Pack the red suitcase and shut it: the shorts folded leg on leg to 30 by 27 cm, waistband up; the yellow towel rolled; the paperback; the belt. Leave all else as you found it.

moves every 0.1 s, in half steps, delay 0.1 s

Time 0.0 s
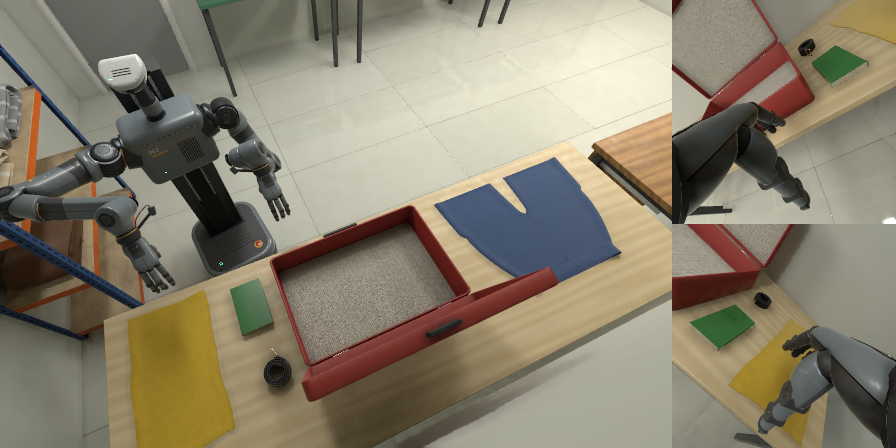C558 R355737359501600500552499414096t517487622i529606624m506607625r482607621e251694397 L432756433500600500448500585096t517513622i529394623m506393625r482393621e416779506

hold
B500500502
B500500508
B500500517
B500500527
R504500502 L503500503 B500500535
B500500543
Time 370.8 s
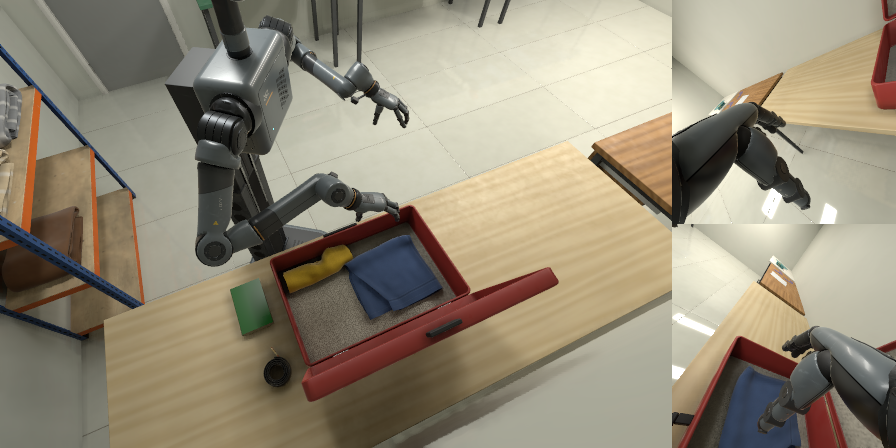C558 R520725388517598501598483504096t517487622i529604624m506606625r482607621e406692355 L550725495516599494409517537096t517513622i529395624m506393624r482393621e455685574

L499498499 B507500415
B508499414
B508499413
B507499414
B507499416
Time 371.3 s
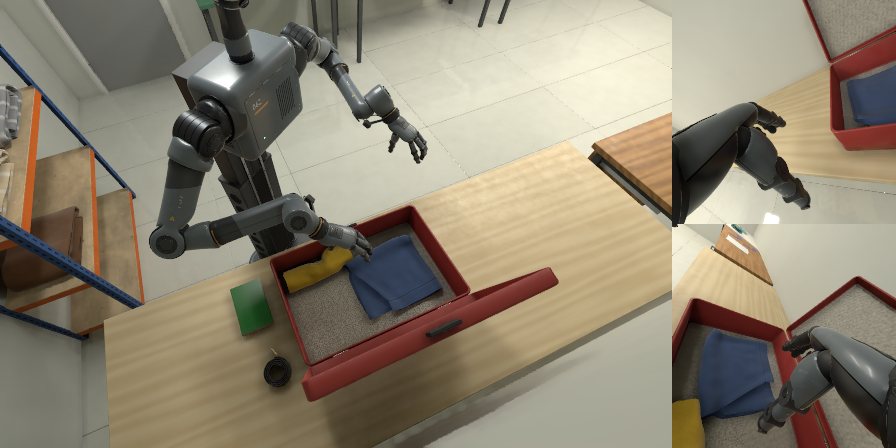C558 R495725360517598496595483473096t517487622i529604624m506606625r482607621e376692364 L556725451513599489425517564096t517513622i529395624m506393624r482393621e491685556

B507499419
B507500423
B507500426
B506500429
B506500434
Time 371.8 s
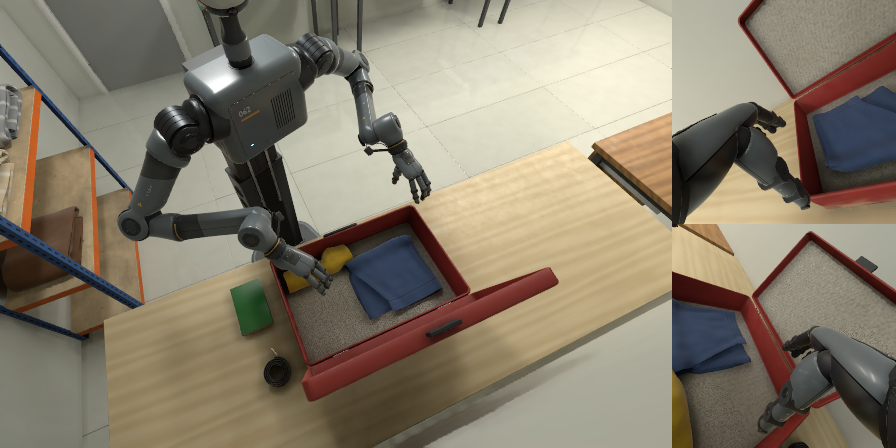C558 R469725343515598491585483450096t517487622i529604624m506606625r482607621e353692379 L551725416510599486444517581096t517513622i529395624m506393624r482393621e517685532

B505500440
L500500503 B505500445
B504500451
R501500501 B504500458
B503500466
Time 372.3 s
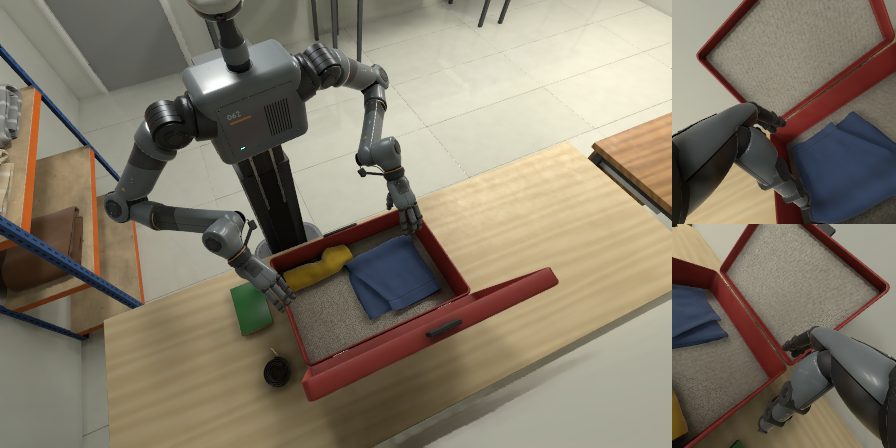C558 R444725335513598488572482433096t517487622i529604624m506606625r482607621e340692394 L540725390507599485462517591096t517513622i529395624m506393624r482393621e530685511

B503500473
L501500501 B502500480
R501498501 B501500487
R503498503500498500500
L500500503
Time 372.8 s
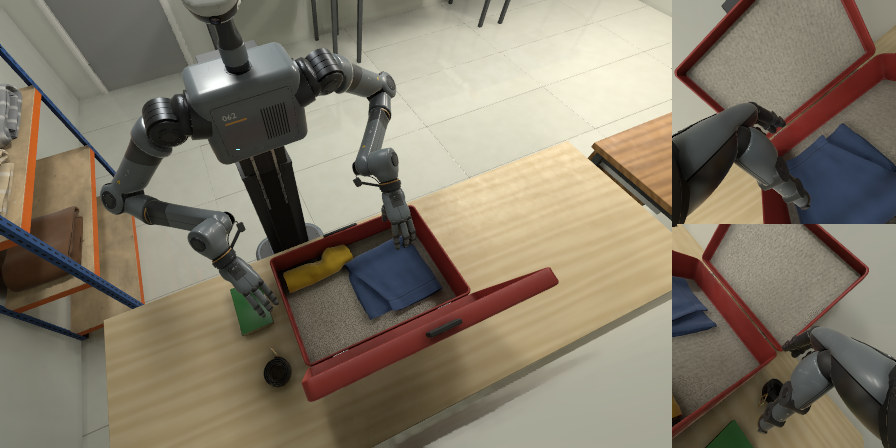C558 R438725334513598488569483430096t517487622i529604624m506606625r482607621e336692399 L537725383506599484467517593096t517513622i529395624m506393624r482393621e534685503

R500500500
hold
hold
hold
R500500500
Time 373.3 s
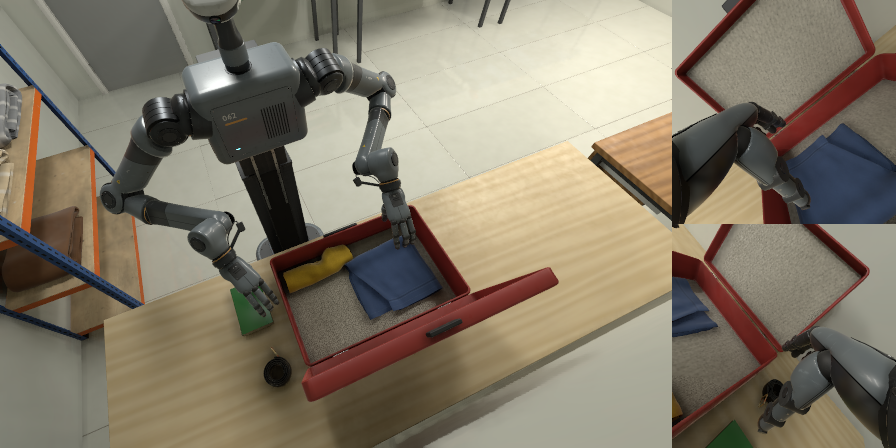C558 R438725334513598488569483430096t517487622i529604624m506606625r482607621e336692399 L537725384506599484467517593096t517513622i529395624m506393624r482393621e533685504

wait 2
Rt500499500i500503499m500501500
Rt500493497i501510495m500505497r500502499
Rt500485493i502518490m500512493r499508495
Rt500481489i502520487m500520487r498515490
Rt500483487i502518485m500519486r498516489
Rr498516488
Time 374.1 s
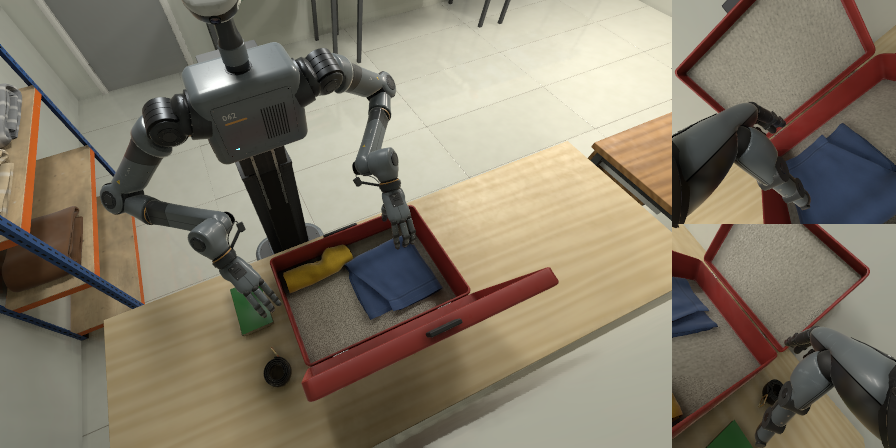C558 R439725334513598488569483430096t517468611i531625614m506625613r481620613e336692398 L537725384506599484467517593096t517513622i529395624m506393624r482393621e533685504

Rt500495495i501505493
Rt500498498m500502498r499506495
Ri500501499
R496500501500496500500t500501501i500499501m500499501r500499500
R489502505501490501500t500501501
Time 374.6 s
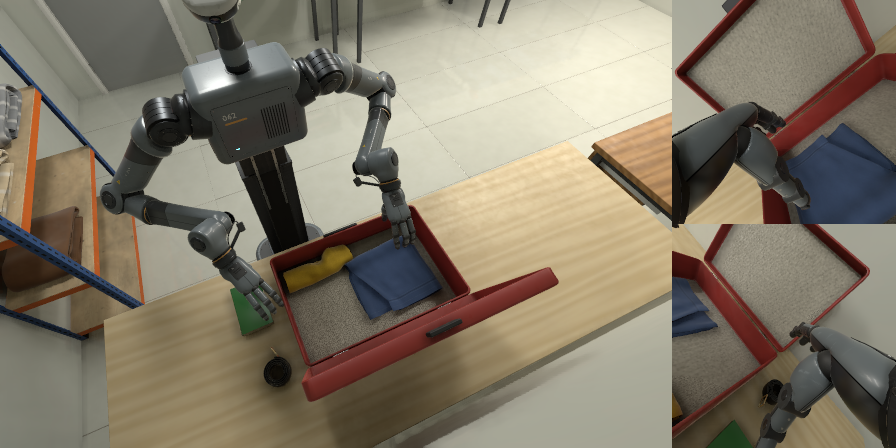C558 R438725334513598488570483431096t517463606i532629607m506631608r480630605e335691398 L537725384506599484467517593096t517513622i529395624m506393624r482393621e533685504

R481506509501484504500m500499500r500498501
R473510512501476504500t500505504i500497502m500499501r500499501
R470514515503472503500t500501500i500498501
R470514515503470503500t500505503i500496502m500498501r500499501
R471518513503470506500t500500499i500499501m500499501r500499501
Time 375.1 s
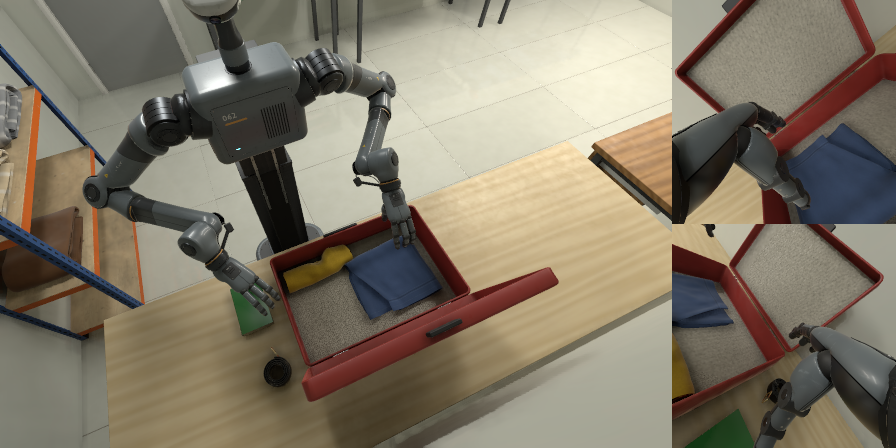C558 R432727337512599491582485445096t517466609i531626609m506629609r480629606e326678397 L537725384506599484467517593096t517513622i529395624m506393624r482393621e533685504

R473520512503470506500r500499501
R476522512504472504500t500500501i500502499m500501500r500499502
R476522512504472504500t500499500i500500501m500499502r500499501
R476524512503470506500t500501501i500500501m500499500r500498501
R477524511501470504500t500505503i500497502m500498501
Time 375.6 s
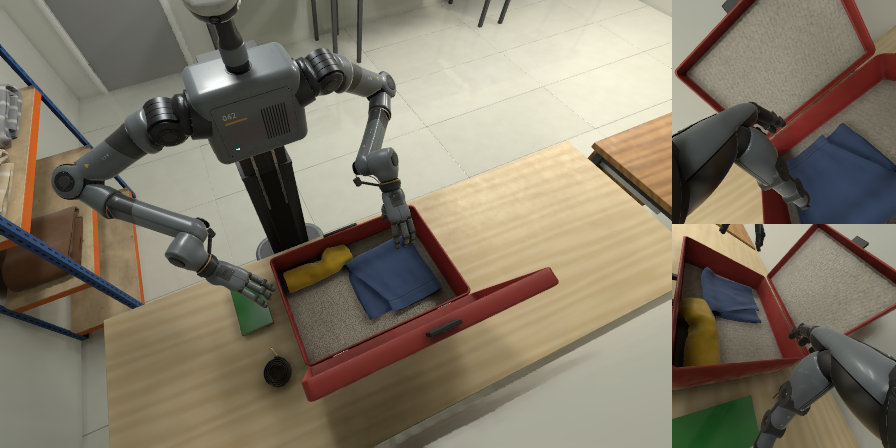C558 R425733340509600496595490470096t517467610i531626610m506628611r480627608e322662390 L537725384506599484467517593096t517513622i529395624m506393624r482393621e533685504

R479526509503472503500t500501500i500498501r500499501
R481526509504472504500m500498502
R486526508503472506500t499500500m500501500r500499501
R487526507501474504500t500504503i500498502m500499500
R488530508501478501500t500501500i500499500m500499500
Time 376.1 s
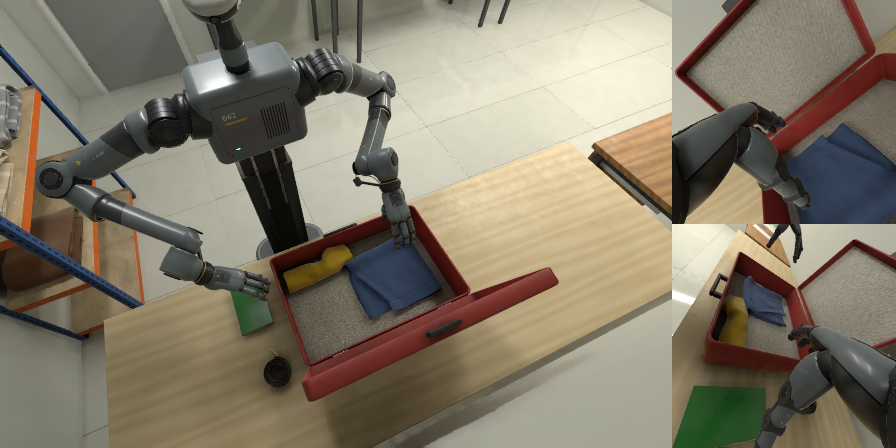C558 R420741343505600500600495498096t517470611i531624611m506627611r480625609e324657385 L537725384506599484467517593096t517513622i529395624m506393624r482393621e533685504

R488532508501480501500t500499499m500498501
R488536508500480503500t500499499i500499500m500501500r500499501
R490538507500480503500t500503502i500497502m500501500
R490542507500482503500t500500501i500502499
R493544507500482503500t500504503i501500500m500498501
